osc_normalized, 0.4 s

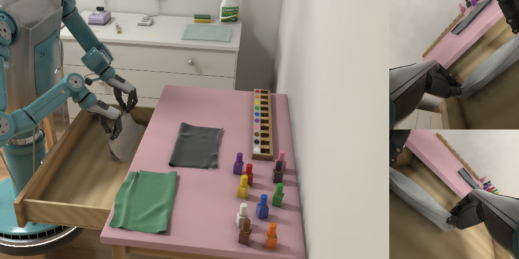R 443 -186 744, 9 0 -100, 100 1 9, 0, tips 16 39 124, 22 50 125, 4 46 125. L 441 8 743, 9 0 -100, -100 -1 -9, 0, tips 14 -39 125, 22 -50 126, 4 -50 125. Base. Camera 875 -1483 1560, -10 86 -51, 99 13 3

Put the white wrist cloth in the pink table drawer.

[-0.161, 0.003, -0.139, 0.000, 0.000, 0.000, 1.00, 0.000, 0.000, 0.000, 0.000, 0.000, 0.000, 0.000, 0.000, 0.000, -0.159, -0.005, -0.141, 0.000, 0.000, 0.000, 1.00, 0.000, 0.000, 0.000, 0.000, 0.000, 0.000, 0.000, 0.000, 0.000, 0.000, 0.000, 0.000]
